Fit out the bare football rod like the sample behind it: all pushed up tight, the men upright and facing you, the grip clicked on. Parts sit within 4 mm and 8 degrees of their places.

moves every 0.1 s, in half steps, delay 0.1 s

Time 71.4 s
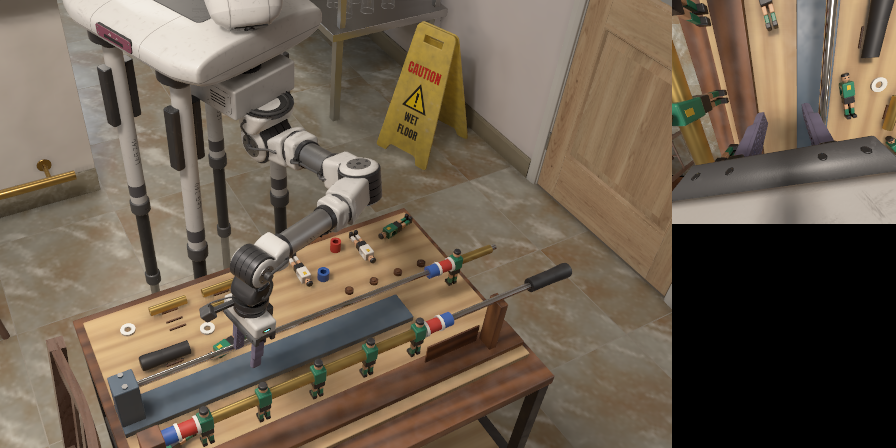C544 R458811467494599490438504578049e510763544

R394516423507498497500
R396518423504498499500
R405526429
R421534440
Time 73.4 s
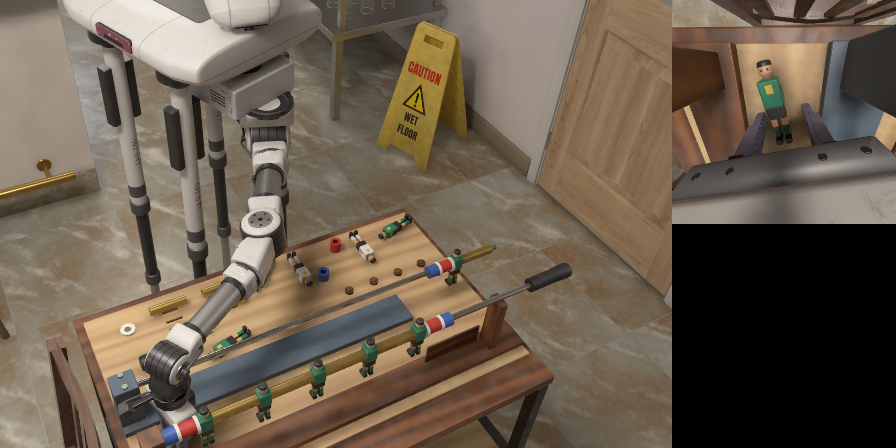C544 R428845444496600494435502576049e469784529

hold
hold
R500500500500500500462
hold
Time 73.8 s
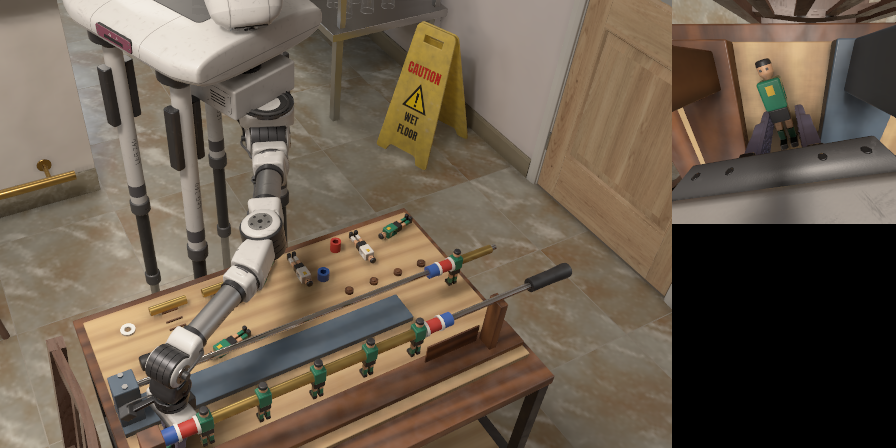C544 R428846444496600494435502576024e469784529

hold
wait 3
R500476500
R500448500
R502412500496500499500
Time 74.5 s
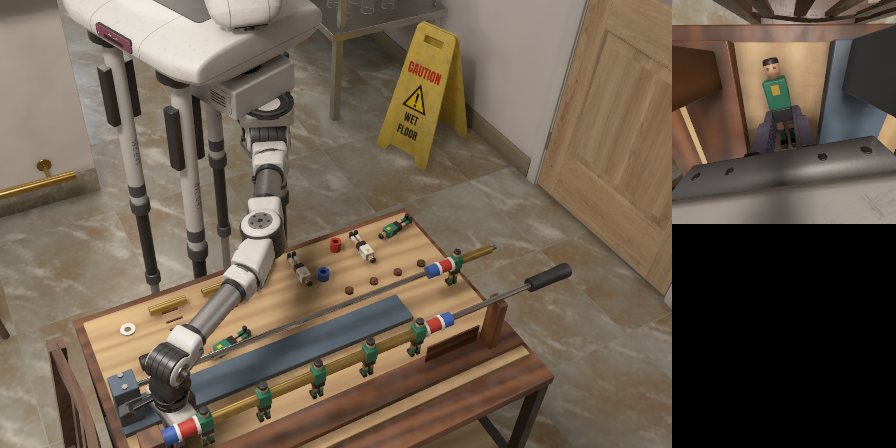C544 R428841444496600494435502576023e469782529

R506392503492498501500
R514374502484494501500
R521370506475492502500
R533370510465490500500
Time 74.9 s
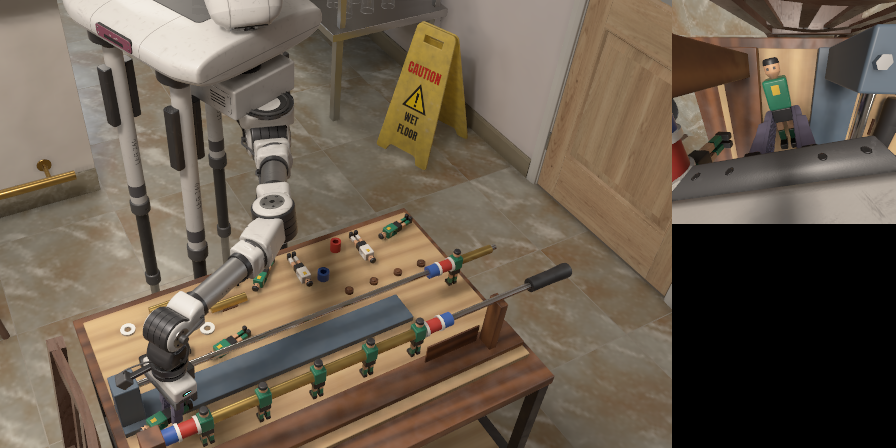C544 R430818445496599483433510573023e479768532

R543372512457488501500
R552376517451484504500
R561382525448482505500e616444567
R571392533448482507500e620478570
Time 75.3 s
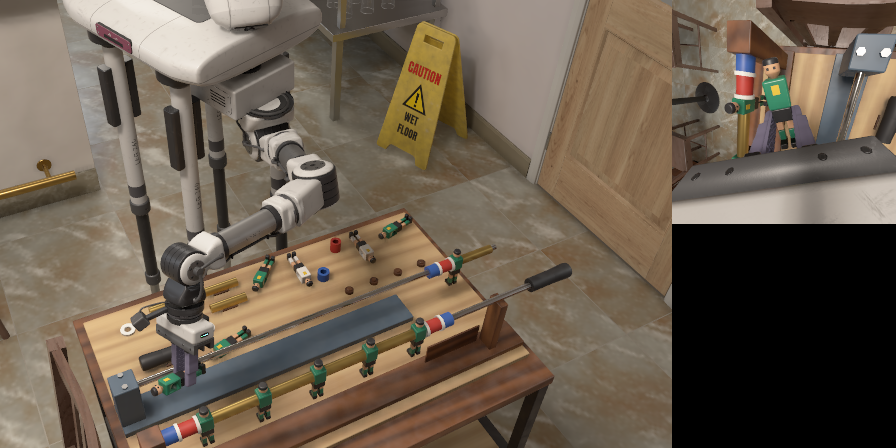C544 R441793448498588452425531559023e502753543

R581400537450480507500e615502571
R590408542450480509500e610500580
R595416549452480510500e602494591
R600426554456482509500
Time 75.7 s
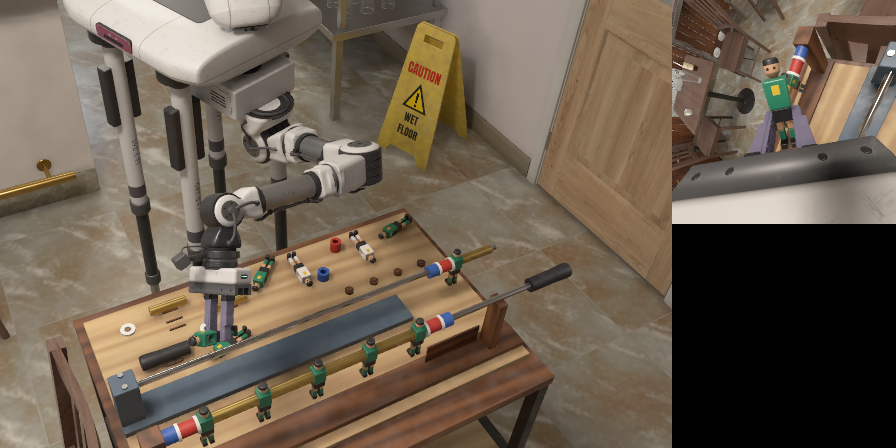C544 R458774457502565424417543535023e525752560

R603436559458482507500
R607448561460482507500
R610456566464482506500
R612466568466482506500
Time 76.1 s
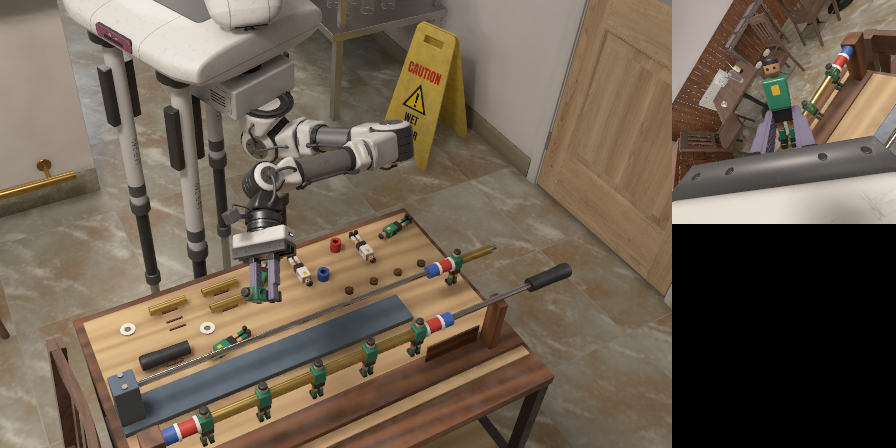C544 R479763470509542410411545512023e542755581

R614474569469482505500
R615484571473482503500
R615488573475482502500
R615496575477482502500
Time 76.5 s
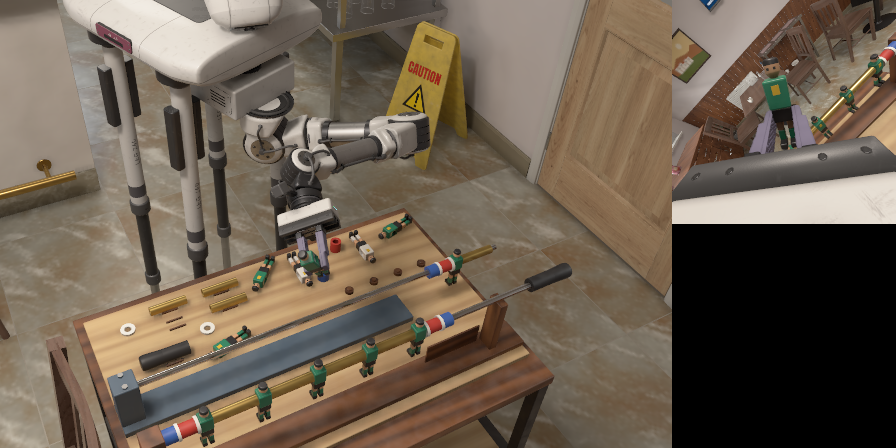C544 R502759484519524405410543493023e552766604

R615500575478480500500e523568614
R614508577480480500500e511568614
R612512577482480499500e503574612
R612516579482480499500
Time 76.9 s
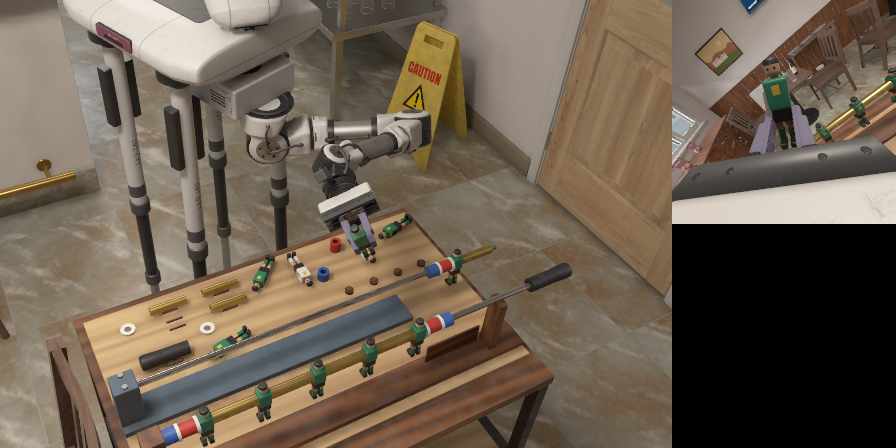C544 R525760500531510406412540475023e555781627

R612520579482480499500e481584606
R608526578484482501500e472582605
R608530578485486503500e460584601
R604536577487490506500e451584597
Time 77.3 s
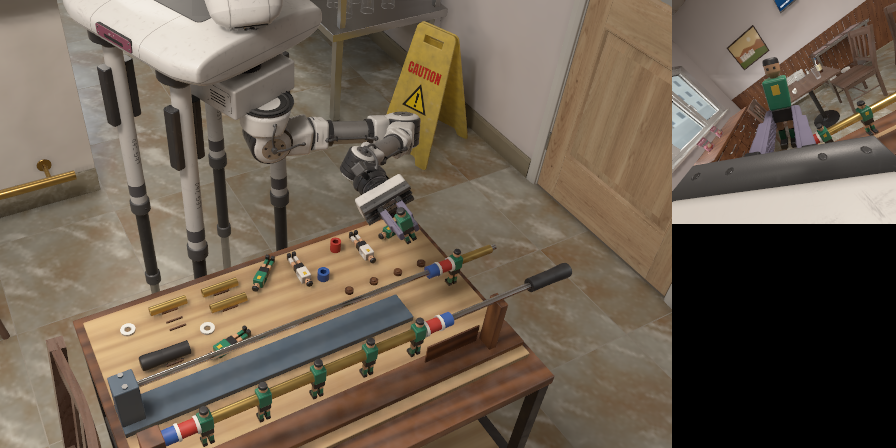C544 R547764515542499409415535460023e550798649

R604540577486492510500e442594585
R602544579487494514500e436590574
R600548576489498518500e437566572
R598550576488500520500e440530575
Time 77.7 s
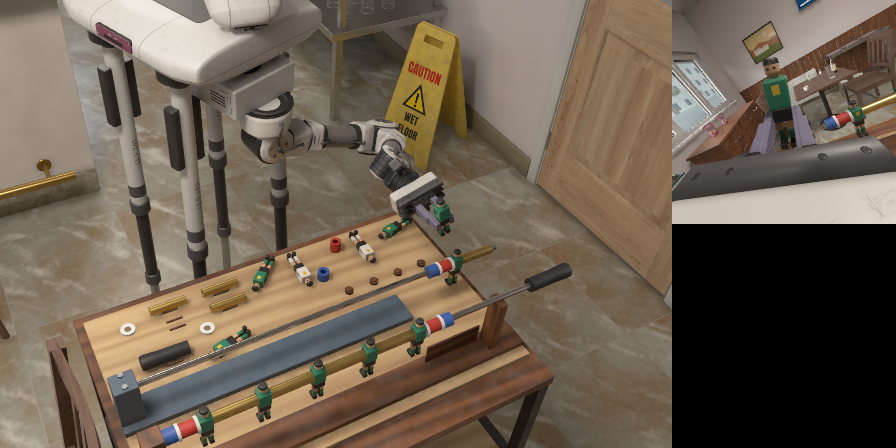C544 R568773531546495411414524454023e537815665

R596554576488500520500e447502572
R594558575491500519500
R590560575493502515500
R587560572494500513500
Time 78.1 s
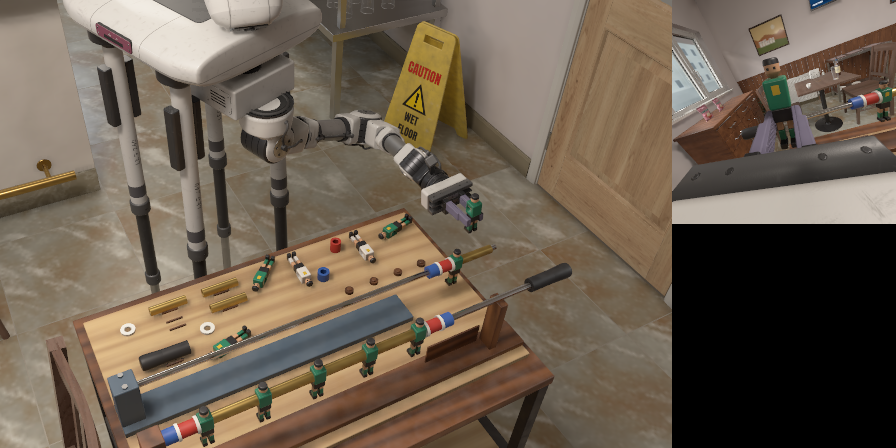C544 R587785546546495411412509454023e528813679

R582560567494500511500
R574564562496500510500
R572564561497500506500
R574572564499500504500e502440513
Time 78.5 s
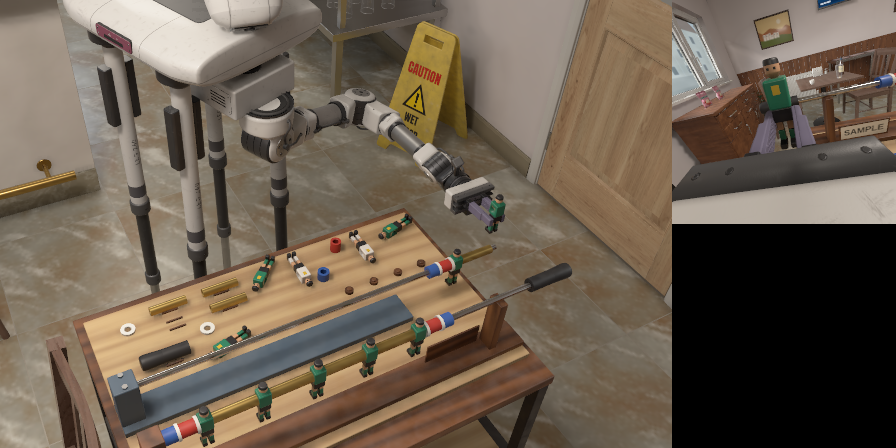C544 R603798560547495412412501453023e525800686

R576582564500500502500e510454500
R571592561e516480489
R562596553e520504481
R541594534e513528482
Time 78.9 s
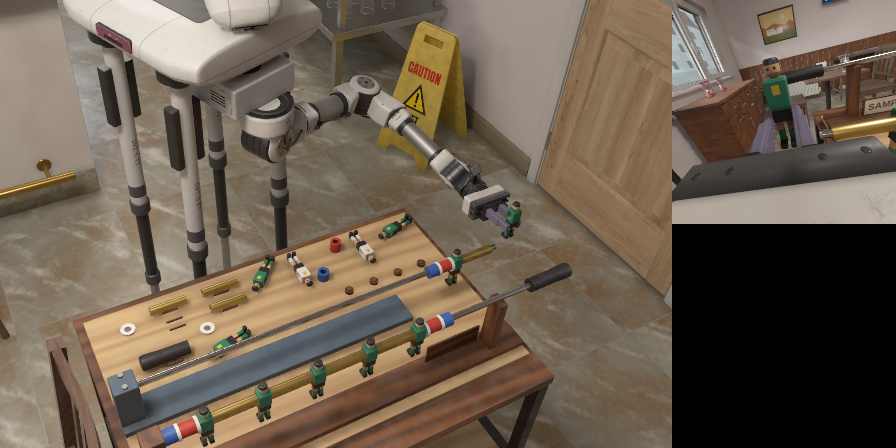C544 R618816572546496411411500454023e527795685

R516584511
R481564480
R457540458
R450518451
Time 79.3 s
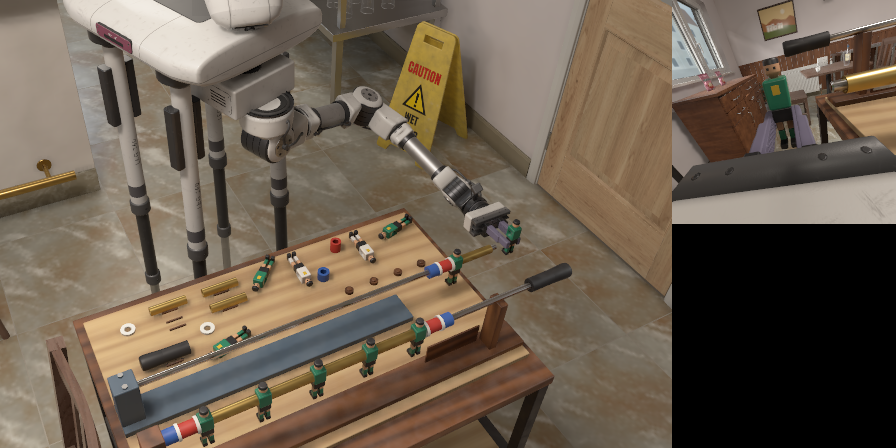C544 R616829570547496412412500453023e527805683

R458504460
R477498478
hold
hold
